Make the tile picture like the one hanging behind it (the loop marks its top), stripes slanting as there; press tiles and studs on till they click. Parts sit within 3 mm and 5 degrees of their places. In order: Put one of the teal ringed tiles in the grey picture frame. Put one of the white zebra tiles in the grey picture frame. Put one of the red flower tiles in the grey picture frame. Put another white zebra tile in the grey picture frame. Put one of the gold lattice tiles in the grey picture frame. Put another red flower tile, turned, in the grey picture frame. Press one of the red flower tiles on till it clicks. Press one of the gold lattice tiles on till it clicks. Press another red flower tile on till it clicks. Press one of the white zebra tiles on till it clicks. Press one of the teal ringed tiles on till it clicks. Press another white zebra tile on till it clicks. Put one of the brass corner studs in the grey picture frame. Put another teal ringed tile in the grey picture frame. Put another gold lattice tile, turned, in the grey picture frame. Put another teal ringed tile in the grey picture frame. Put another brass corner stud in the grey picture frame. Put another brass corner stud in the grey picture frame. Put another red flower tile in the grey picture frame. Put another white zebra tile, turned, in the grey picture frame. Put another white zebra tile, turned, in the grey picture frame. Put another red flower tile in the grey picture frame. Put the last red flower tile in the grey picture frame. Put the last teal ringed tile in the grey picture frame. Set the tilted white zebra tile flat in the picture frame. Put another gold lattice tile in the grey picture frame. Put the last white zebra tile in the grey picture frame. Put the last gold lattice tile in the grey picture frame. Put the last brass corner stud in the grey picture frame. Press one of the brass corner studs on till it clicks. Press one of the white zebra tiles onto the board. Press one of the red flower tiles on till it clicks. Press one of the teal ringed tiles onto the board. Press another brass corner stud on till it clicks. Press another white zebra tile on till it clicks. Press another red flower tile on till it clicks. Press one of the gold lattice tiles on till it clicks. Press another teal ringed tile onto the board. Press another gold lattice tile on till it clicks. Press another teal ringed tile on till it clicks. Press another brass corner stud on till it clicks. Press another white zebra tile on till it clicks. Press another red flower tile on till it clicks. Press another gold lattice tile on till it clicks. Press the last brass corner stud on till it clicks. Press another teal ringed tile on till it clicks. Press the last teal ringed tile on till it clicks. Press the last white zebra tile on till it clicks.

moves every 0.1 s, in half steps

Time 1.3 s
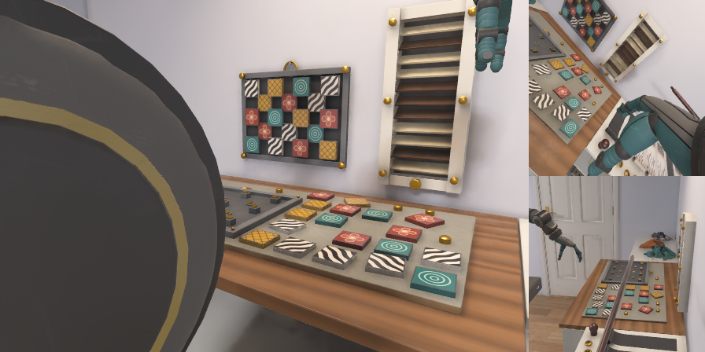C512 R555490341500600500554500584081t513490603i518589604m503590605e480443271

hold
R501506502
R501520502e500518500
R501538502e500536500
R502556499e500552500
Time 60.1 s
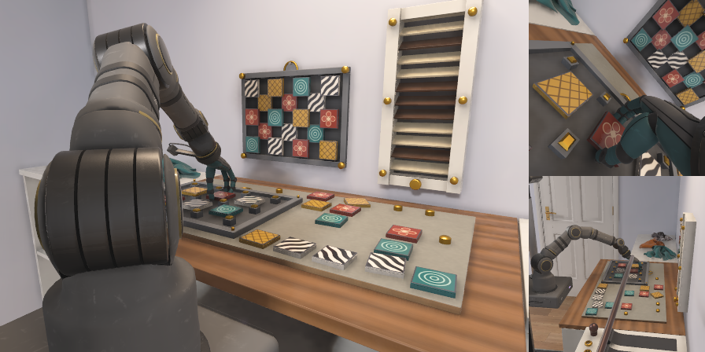C512 R470560474501600501555499584054t512504604i518571605m503571605e455487376

R502478499t500498500i500502500m500502500
R498456492498500501500t500498500i500502500m500503500
R491440467494500505500t500496500i500504500m500504500
R483436440487500510500t500498500i500505500m500504500
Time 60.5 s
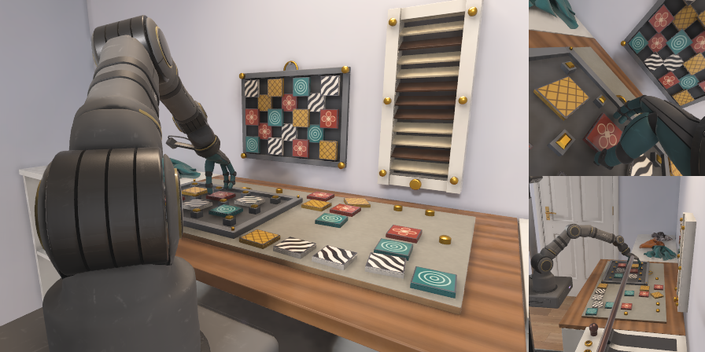C512 R469554472500600499555501584060t512502604i518574605m503574605e455484375

R478452424484500512500t501499500
R478470424485500509500
R485486445488500508500t501501500
hold
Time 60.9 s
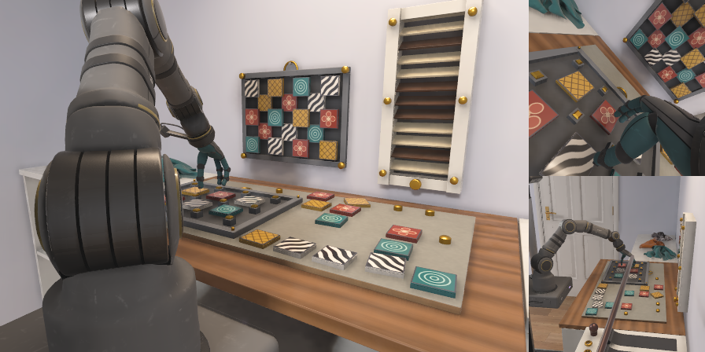C512 R466549461495600492555509583062t513502604i518577605m503576605e456476367

hold
hold
R501498497
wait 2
Rt514508501i500508499m500504500
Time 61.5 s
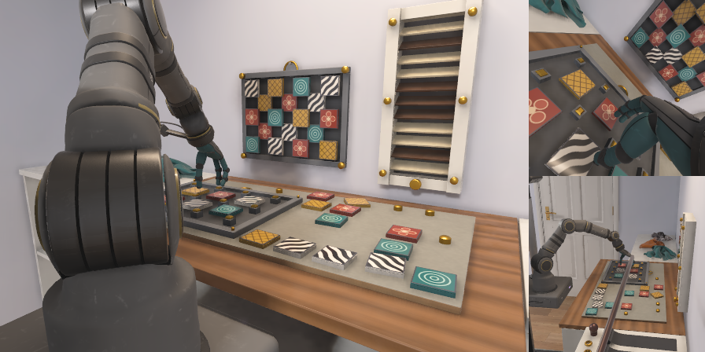C512 R465549460494599491555511583062t513502604i518577605m503576605e456475367

Rt536526496i502521493m500514500
Rt547548482i503532486m500533495
Rt534563467i504536478m500541487
Rt500566460i503524483m500533485
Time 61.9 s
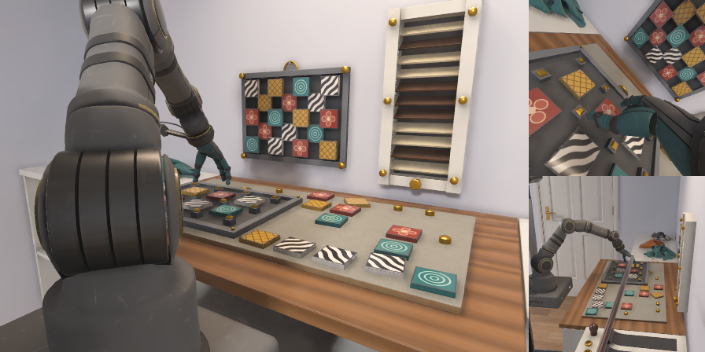C512 R465549460494599491555511583052t561542591i521608593m503606602e456475367

Rt487545470
Rt485522486i500501499m501509492
Rt492504500i501496504m501498501
Rt495494509i501488511m500459516
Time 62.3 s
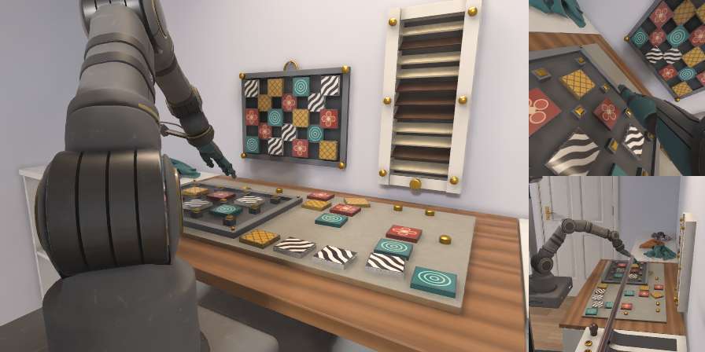C512 R465549460494599491555511583023t550586563i522618585m504624590e456475367

Rt491487514i502484512m500418499
Rt483483514i502482512m501418466
Rt483486508i501487508m502448452
Rt486493503i501492504
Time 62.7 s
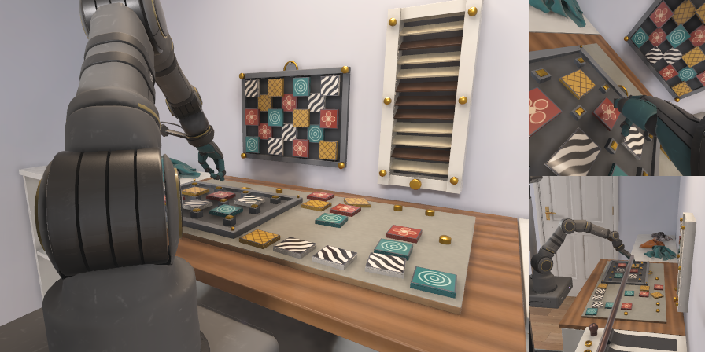C512 R465549460494599491555511583000t534571578i524599599m505535571e456475367

Rt494496501i500493503
Rt498497501m500500494
R502502499m500501495
R502518499
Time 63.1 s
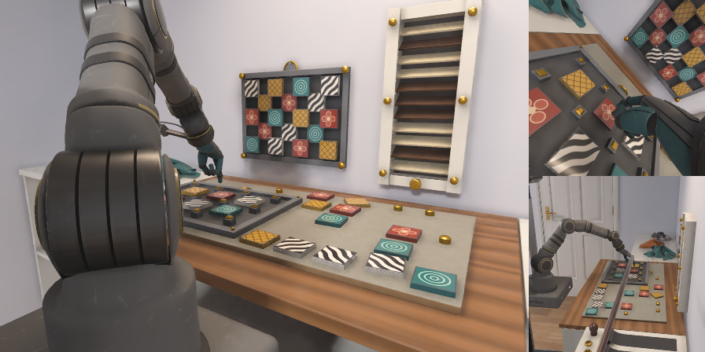C512 R465549460494599491555511583000t528567579i524592602m505534556e456475367

R502538499t500499500
R502556499
R502566499
R502562499
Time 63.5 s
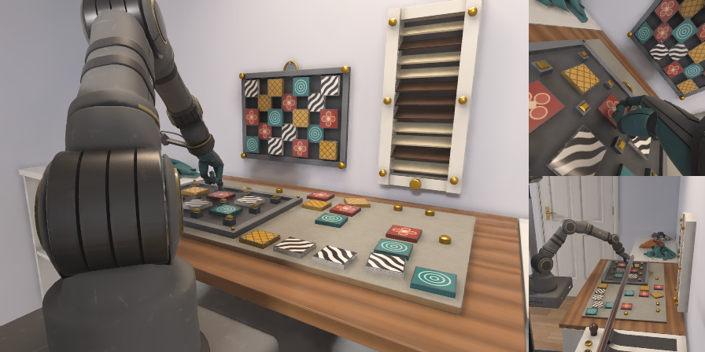C512 R465556460494599491555511583000t528566579i524592602m505534554e456477368

R502554499
R501544497
R502534499
R504502500
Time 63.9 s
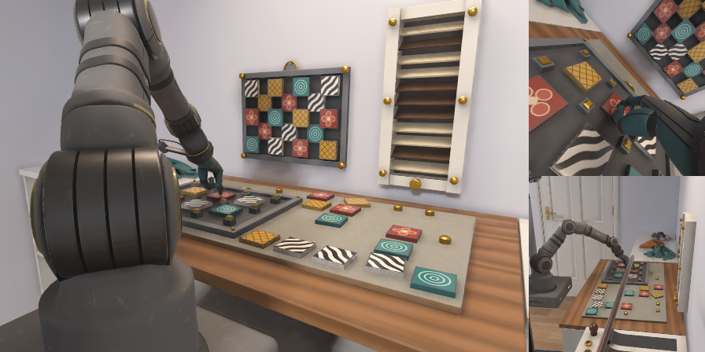C512 R465558460495600496555506584000t528566579i523593601m505534554e454478369

R498470505
R465464525i501498501
R426468550i501499501
R395480567i500501500
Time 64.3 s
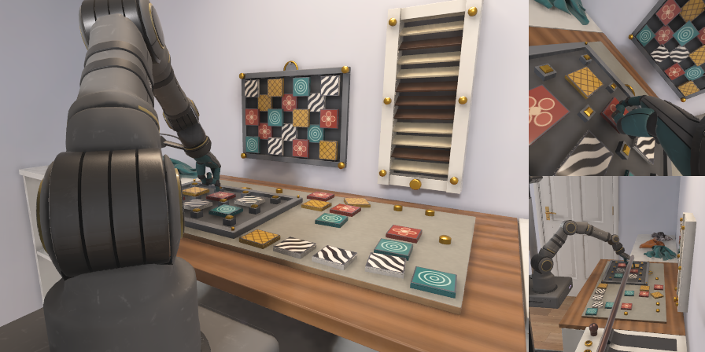C512 R462555463495600492555510583000t528566579i524591602m505534554e454479370

R383498575i500501500
R408522559
R444544535
R476552516
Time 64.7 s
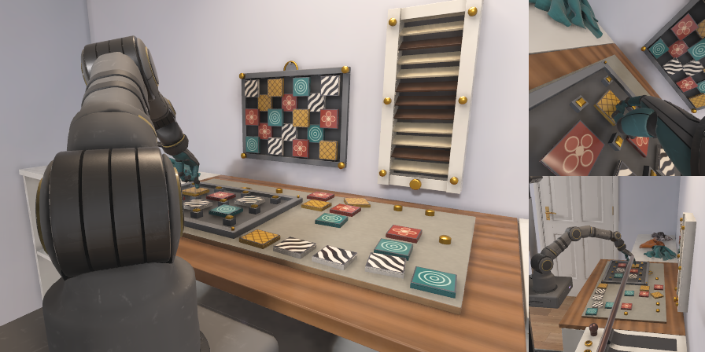C512 R447557473494599491555511583000t528566579i524592602m505534554e449491377

R494550505
R498548501
R500536500
R503502501
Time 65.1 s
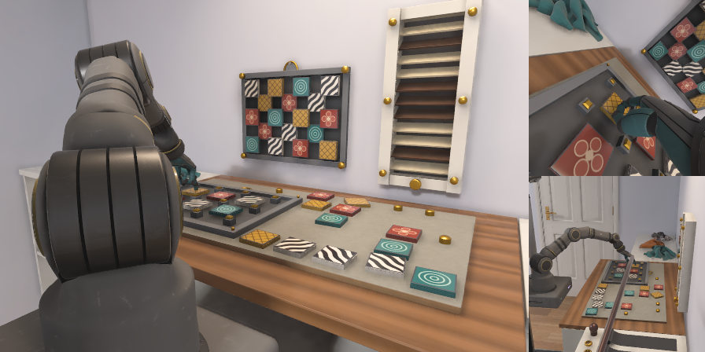C512 R446558473495600496555506583000t528566579i521595601m505534554e448492377

R499470494i503497501
R478464462
R451466424i504497501
R430476389
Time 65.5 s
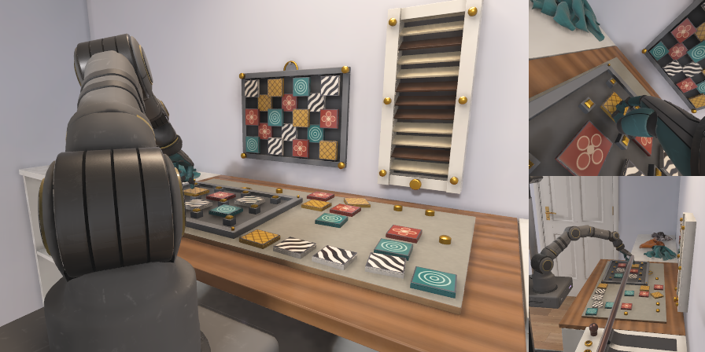C512 R443555470494600492555509583000t528566579i524592602m505534554e447488375

R425496378i501500500
R444520405i499501500e464452437
R467540440
R487550473
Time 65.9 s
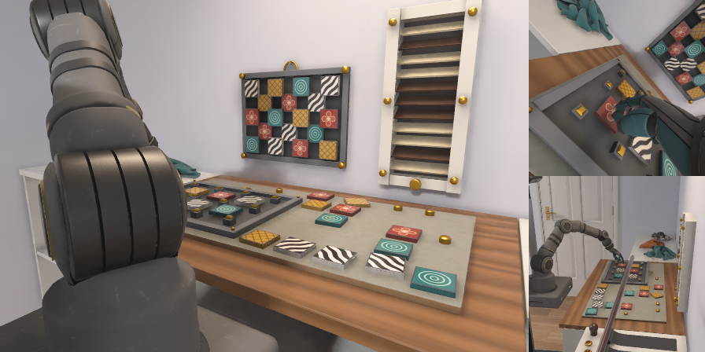C512 R434556455494599492554510583000t528566579i525592602m505534554e442479364

R498548490
R500542496i500498500
R504532498
R504498500i501494502
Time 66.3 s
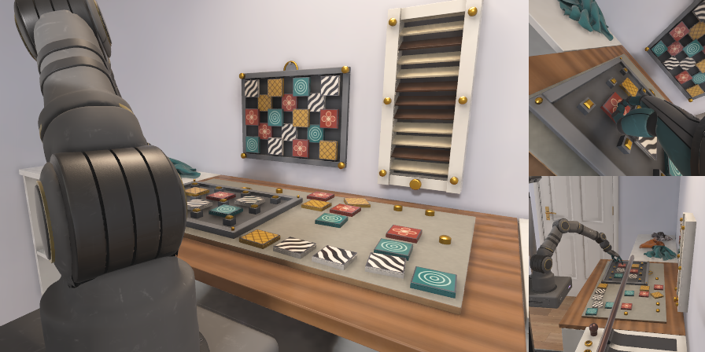C512 R433559453495600496555506584000t528566579i523597600m505534554e440479363

R512466497i502496502
R542460476i501495502
R578464450i500495502
R611480426
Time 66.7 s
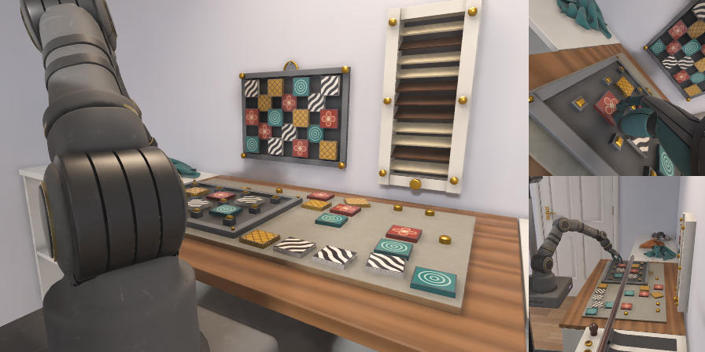C512 R437555451494600492555510583000t528566579i525592602m505534554e443475361

R622498421i499499501
R595520438i500501500
R559538461
R526548481
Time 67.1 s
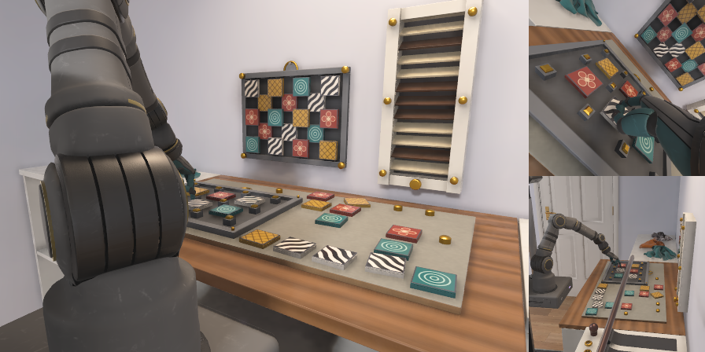C512 R452556441494599492554510583000t528566579i524592602m505534554e449468354

R510546493
R505540496497500499500i499500500
R504532500
R504500500i498497501
